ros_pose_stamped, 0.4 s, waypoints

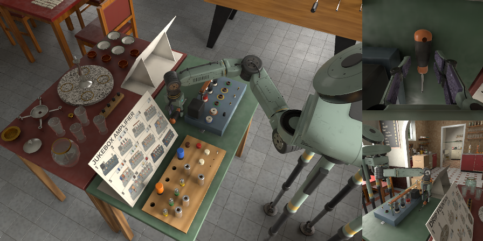R 783 -39 25, 0 -9 -100, 100 5 0, 50. Base. Camera 303 780 1189, 29 -53 -79, -89 -46 -2
pose: {position: {x: 0.7834, y: -0.0387, z: 0.0252}, orientation: {x: 0.687, y: 0.726, z: -0.032, w: 0.033}}
gripper: {position: 0.0499}
base: {forward: 0.0000, left: 0.0000, turn_left: 0.000}

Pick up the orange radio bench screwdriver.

pose: {position: {x: 0.7834, y: -0.0381, z: 0.0065}, orientation: {x: 0.687, y: 0.726, z: -0.027, w: 0.033}}
gripper: {position: 0.0190}
base: {forward: 0.0001, left: 0.0000, turn_left: 0.000}
